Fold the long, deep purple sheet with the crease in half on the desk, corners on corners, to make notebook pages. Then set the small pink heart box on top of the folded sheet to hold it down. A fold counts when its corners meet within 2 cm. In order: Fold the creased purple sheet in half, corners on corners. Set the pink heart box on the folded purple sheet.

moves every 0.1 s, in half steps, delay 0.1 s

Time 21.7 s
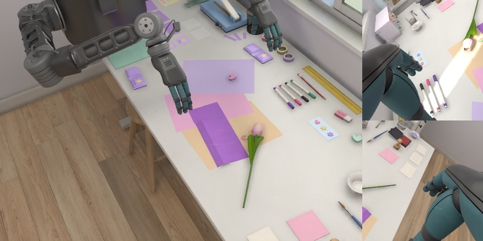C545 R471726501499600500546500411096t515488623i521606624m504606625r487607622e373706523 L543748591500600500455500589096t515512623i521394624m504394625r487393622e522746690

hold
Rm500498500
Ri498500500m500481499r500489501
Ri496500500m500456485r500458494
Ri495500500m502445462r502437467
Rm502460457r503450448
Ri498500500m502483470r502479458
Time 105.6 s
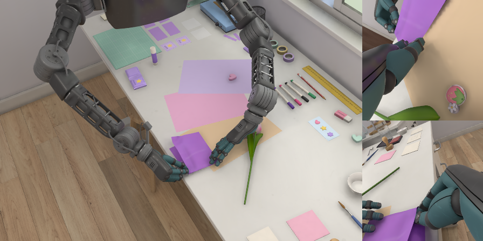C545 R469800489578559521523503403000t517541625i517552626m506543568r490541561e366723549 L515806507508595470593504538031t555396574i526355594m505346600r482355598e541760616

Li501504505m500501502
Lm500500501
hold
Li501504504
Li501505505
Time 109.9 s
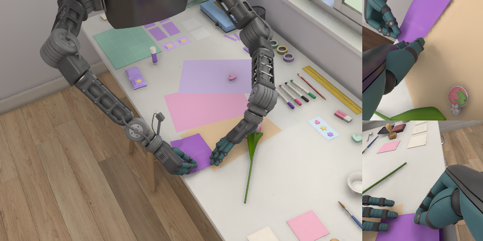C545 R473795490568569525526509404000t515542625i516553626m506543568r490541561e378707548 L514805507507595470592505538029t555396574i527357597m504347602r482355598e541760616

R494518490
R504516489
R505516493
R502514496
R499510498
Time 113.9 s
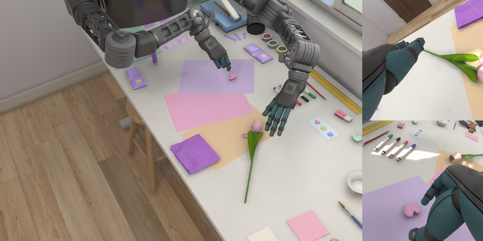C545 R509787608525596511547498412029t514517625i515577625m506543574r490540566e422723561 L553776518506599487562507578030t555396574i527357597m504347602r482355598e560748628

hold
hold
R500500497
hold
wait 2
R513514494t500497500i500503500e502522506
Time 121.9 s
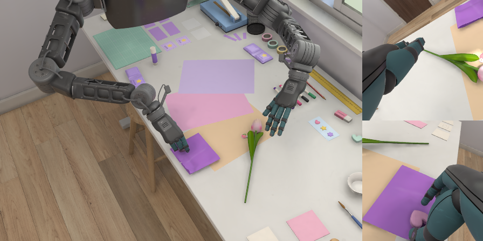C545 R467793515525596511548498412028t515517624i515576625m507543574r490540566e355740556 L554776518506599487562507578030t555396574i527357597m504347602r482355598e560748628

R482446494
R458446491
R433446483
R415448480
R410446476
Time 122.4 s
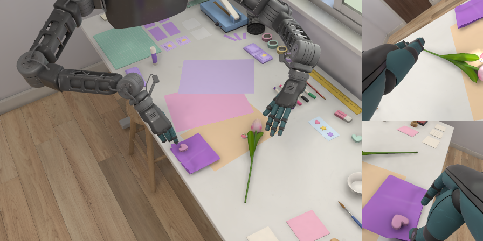C545 R454779512525596511547498412028t515517624i515576625m507543574r490540566e344732558 L554776518506599487562507578030t555396574i527357597m504347602r482355598e560748628

R411448478
R417452478
R433462483e457470523
R453474487
R476486494
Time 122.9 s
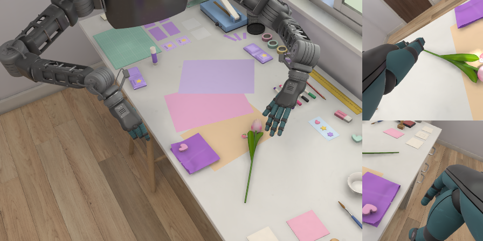C545 R435768507525596511548498412028t515517624i515576625m507543574r490540566e330725565 L553776518506599487562507578030t555396574i527357597m504347602r482355598e560748628

hold
hold
hold
R522514505
R547526513
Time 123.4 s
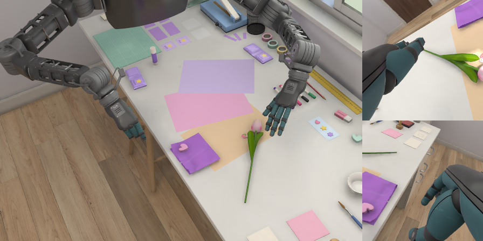C545 R436768507525596511548498412028t515517624i515576625m507543574r490540566e330725565 L553776518506599487562507578030t555396574i527357597m504347602r482355598e560748628

R575540521
R589546522
R596552524
R594552525e577530470
R583552522e567526478
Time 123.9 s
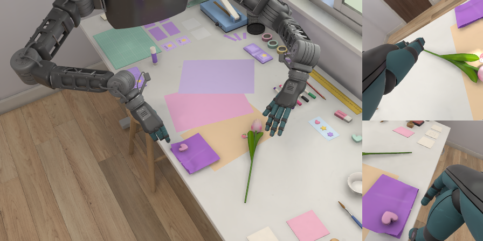C545 R457780512525596511548498412028t515517624i515576625m507543574r490540566e346732557 L554776518506599487562507578030t555396574i527357597m504347602r482355598e560748628

R564552517
R537556510500500500500
R517554504
R503548500
R500534500
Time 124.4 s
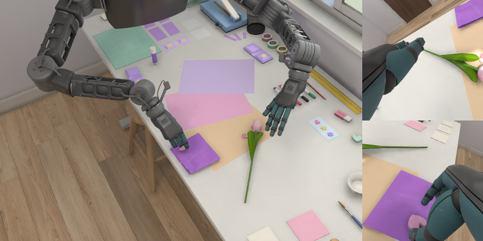C545 R467794515524596511548498412028t515517624i515576625m507543574r490540566e355739556 L554776518506599487562507578030t555396574i527357597m504347602r482355598e560748628

R499526498
R500520500
R500512500
hold
hold
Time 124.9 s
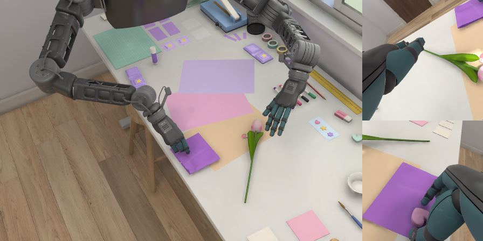C545 R467798515525596511548498412028t515517624i515576625m507543574r490540566e356741556 L554776518506599487562507578030t555396574i527357597m504347602r482355598e560748628

Rt500506500i500494500
R498500501t500512500i500488500
hold
Rt500502500i500496499
Rt500505499i501493498m500500498r500500498
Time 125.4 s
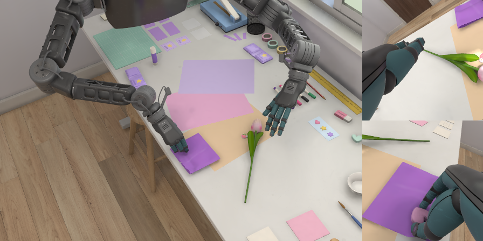C545 R467798515524596511548498412015t515526624i515567626m507543574r490540566e355741556 L554776518506599487562507578030t555396574i527357597m504347602r482355598e560748628

Rt501510498i502489497m500500497r500500497
Rm500500497r500500497
Rt501511497i501490497m500500497r500500497
Rt501511497m500500497r500500497
R500498500500498500500m500500497r500500497
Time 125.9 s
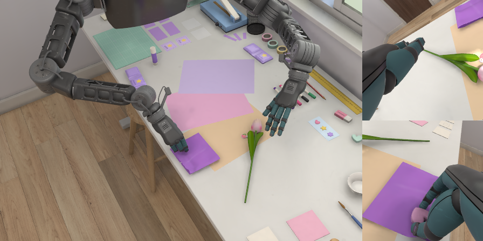C545 R467798515524596511548498412013t515526624i515565625m507544569r490540561e355741556 L554776518506599487562507578030t555396574i527357597m504347602r482355598e560748628

R500490500500492500500i502490498m500500497r500501497
R499480498500484500500
R496478498500474500500m500500497r500501497
R494480500500468500500
R494488500500464500500i501489497m500500497r500501498
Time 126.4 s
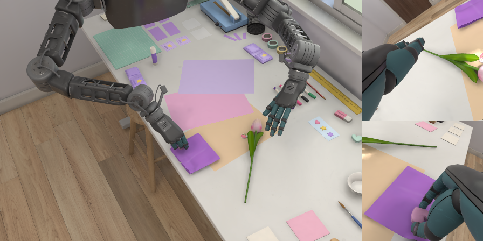C545 R466794515522596515562498421013t515527624i516566625m507544565r490542557e354738556 L554776518506599487562507578030t555396574i527357597m504347602r482355598e560748628

R494494500500462500500e498480494
R493498498500462500500
R493498498500462500500m500501499r500501499
R494500500500462500500
R494502500500464500500
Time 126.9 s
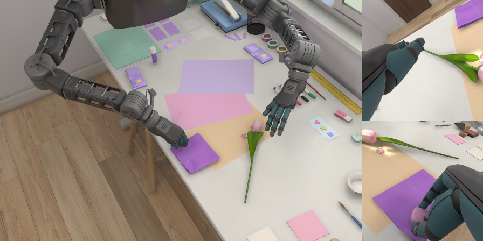C545 R464793515516596522584498446014t515527624i515566625m507544563r490543555e354735555 L554776518506599487562507578030t555396574i527357597m504347602r482355598e560748628

R494502500500466500500
R496502501500468500500
R496502501500476500500
R496508501500486500500
R494512502
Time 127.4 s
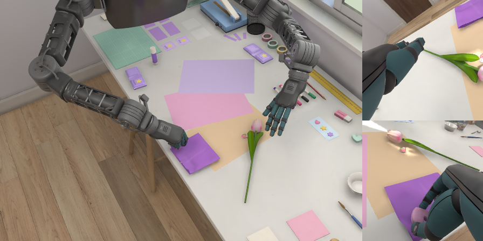C545 R463794515511596525594498467014t515527624i515566625m507545563r490543555e357737555 L554776518506599487562507578030t555396574i527357597m504347602r482355598e560748628

R493516501498498501500
R493518501
R496518501
R496512501
hold
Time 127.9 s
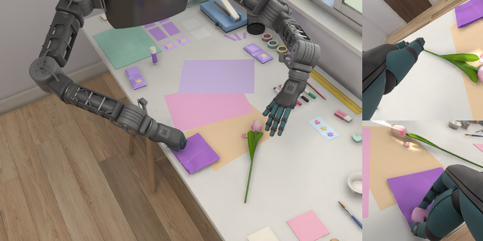C545 R461798516510596525595498468014t515527624i515566625m507545563r490543555e357739555 L554776518506599487562507578030t555396574i527357597m504347602r482355598e560748628

hold
hold
Rt501509498i502491497m500500501r500500501
R501502502t500502499i500498499m499499505r500498505
Rt500494500i500507500m499498508r500500507
Rt500491500i500510500m500499508r500498508
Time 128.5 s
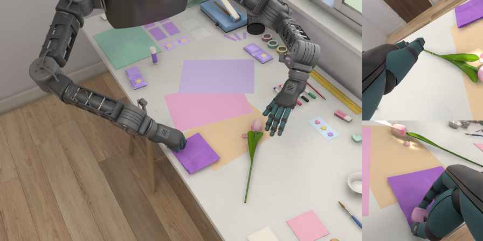C545 R461798516510596525595498468015t515526624i515567625m506544566r490542558e357739555 L554776518506599487562507578030t555396574i527357597m504347602r482355598e560748628

Rt500491501i500510501m500500503r500498506
Rt500495500i500505500m500501504
Ri500501500
hold
R500498500
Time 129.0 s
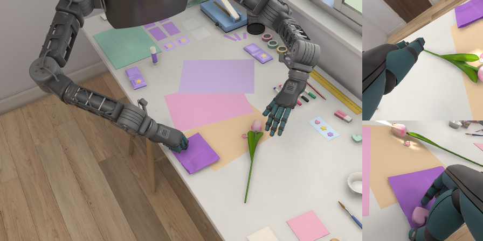C545 R461798516510596525595498468028t515517624i515577625m506544574r490540566e357739555 L554776518506599487562507578030t555396574i527357597m504347602r482355598e560748628

R499496498
R499486498
R500470500e496482495
R499456498e491474495
R495450497
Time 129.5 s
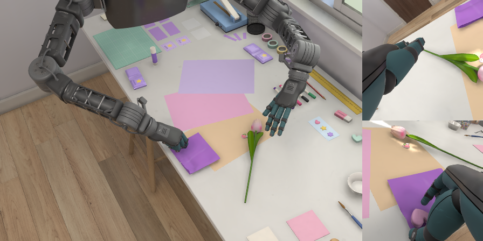C545 R461794516510596525595498468028t515517624i515576625m506544574r490540566e356736555 L554776518506599487562507578030t555396574i527357597m504347602r482355598e560748628

R481450495
R461448494
R440450488
R423448483
R416446481
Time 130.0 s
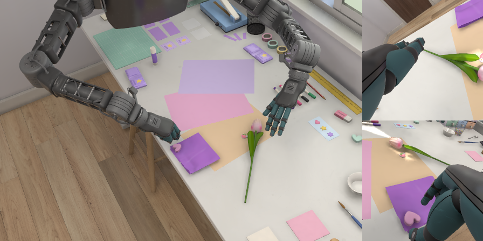C545 R452781514510596524595498468028t515517624i515576625m506544574r490540566e346731557 L554776518506599487562507578030t555396574i527357597m504347602r482355598e560748628

R416448481e447474521
R430456485e457474518
R447468490
R468482493
R487492497
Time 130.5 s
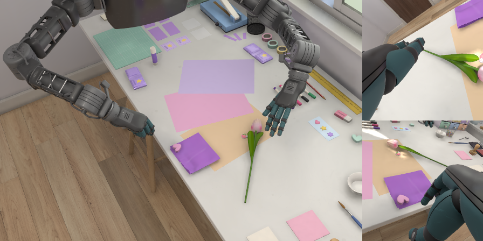C545 R434770510510596525595498468028t515517624i515576625m506544574r490540566e336726561 L554776518506599487562507578030t555396574i527357597m504347602r482355598e560748628

hold
hold
R500500500
hold
hold
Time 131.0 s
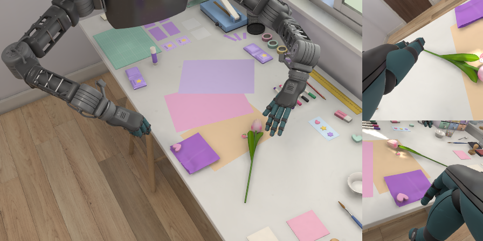C545 R433769510510596525595498468028t515517624i515576625m506544574r490540566e336726561 L554776518506599487562507578030t555396574i527357597m504347602r482355598e560748628

hold
hold
hold
hold
hold
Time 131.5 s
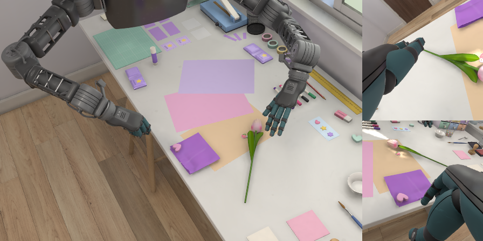C545 R433769510510596525595498468028t515517624i515576625m506544574r490540566e336726561 L554776518506599487562507578030t555396574i527357597m504347602r482355598e560748628

done
